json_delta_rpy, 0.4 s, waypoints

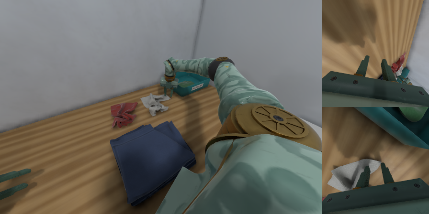R 514 -594 816, 2 0 -100, -90 -43 -2, 31. L 588 131 852, 26 -60 -76, 39 -65 65, 35. Base. Head -52 42. Camera 170 -66 1260, 46 -59 -67, -79 -61 0

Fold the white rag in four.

{"right": {"position": {"x": 0.9, "y": -2.1, "z": -20.3}, "grip": 0.29}, "left": {"position": {"x": 0.0, "y": -0.1, "z": -0.1}}, "base": {"forward": -0.1, "left": 0.1, "turn_left": 0.0}, "head": {"pan": 0.1, "tilt": 0.0}}
